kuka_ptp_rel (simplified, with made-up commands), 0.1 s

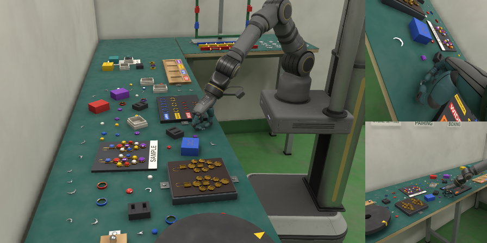R joints -32 31 15 93 -31 23 32, 457 376 -2, 0 0 -100, 81 58 0, 5, tips 15 26 90, 15 50 91, 5 37 57. Torso joints 396. Base. Camera 496 1337 504, 2 -90 -45, -100 -2 0

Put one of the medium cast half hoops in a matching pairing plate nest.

GRIP(0.0)
